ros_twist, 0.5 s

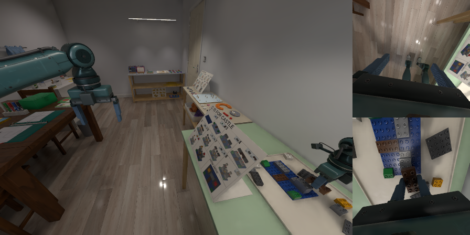R 283 -651 86, 1 -1 -100, 9 -100 1, 31. L 533 184 345, 0 0 -100, 0 -100 0, 110. Base. Camera 118 -17 571, 85 -16 -51, -19 -98 0

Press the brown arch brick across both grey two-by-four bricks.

right_twist: {linear: {x: 0.166, y: 0.017, z: -0.026}, angular: {x: 0.00, y: 0.00, z: -0.26}}
right_gripper: {position: 0.000}
left_twist: {linear: {x: 0.000, y: 0.000, z: 0.000}, angular: {x: 0.00, y: 0.00, z: 0.00}}
left_gripper: {position: 0.110}
cmd_vel: {linear: {x: 0.000, y: 0.000}, angular: {z: 0.000}}
